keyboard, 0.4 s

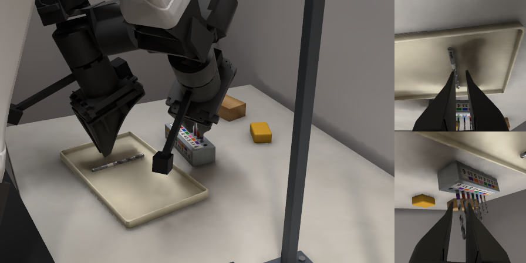R -1 350 716, 13 68 73, -91 -22 36, 17. L -150 381 713, 32 93 18, -55 3 84, 14. Camera 417, 0 44 90, 100 0 0

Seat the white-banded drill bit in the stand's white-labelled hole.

R> d4 r8 s17 k6 q5 j4 L> d5 f3 s9 i1
